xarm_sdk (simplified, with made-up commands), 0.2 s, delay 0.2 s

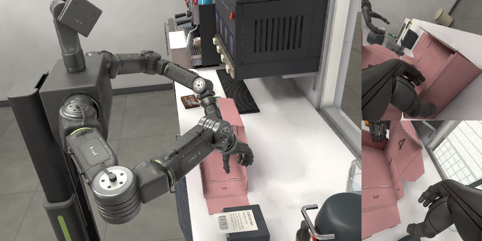R 499 -253 1074, -1 0 -100, 80 60 -1, 44, tips 13 11 105, 18 67 105, 3 67 106, -10 68 102, -23 70 92. L 510 114 951, 26 -13 -96, 6 99 -12, 45, tips 13 -11 105, 18 -69 105, 4 -68 105, -10 -69 102, -23 -70 92. Base. Camera 315 -1042 1725, 4 86 -51, 99 -10 -8
right.set_servo_cartesian([498.6, -252.9, 1074.3, -179.6, -0.4, 127.0])
right.set_gripper_position(462)
right.move_thumb(13.1, 10.9, 104.6)
right.move_index(17.6, 67.2, 105.2)
right.move_middle(3.4, 67.4, 105.5)
right.move_ring(-10.1, 67.7, 102.3)
right.move_little(-22.7, 70.0, 92.1)
left.set_servo_cartesian([510.2, 114.4, 951.0, -172.7, 15.7, 178.7])
left.set_gripper_position(476)
left.move_thumb(13.0, -10.8, 104.6)
left.move_index(17.7, -68.5, 105.1)
left.move_middle(3.8, -68.4, 104.7)
left.move_ring(-10.5, -68.7, 102.3)
left.move_little(-22.8, -70.2, 91.5)
base.move(0.0, 0.0, 0.0)

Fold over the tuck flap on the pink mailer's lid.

right.set_servo_cartesian([503.6, -266.4, 994.7, -161.0, -0.2, 127.0])
right.set_gripper_position(464)
right.move_index(17.6, 67.0, 105.7)
right.move_middle(3.5, 66.9, 105.6)
right.move_ring(-10.1, 67.2, 102.3)
right.move_little(-22.7, 69.5, 92.1)
left.set_servo_cartesian([502.4, 130.5, 980.1, -179.0, 6.2, 177.1])
left.set_gripper_position(320)
left.move_thumb(13.0, -18.6, 104.6)
left.move_index(17.7, -60.0, 105.2)
left.move_middle(2.9, -61.2, 105.2)
left.move_ring(-10.5, -60.2, 102.3)
left.move_little(-22.8, -61.7, 91.6)
base.move(0.0, -0.1, 0.0)
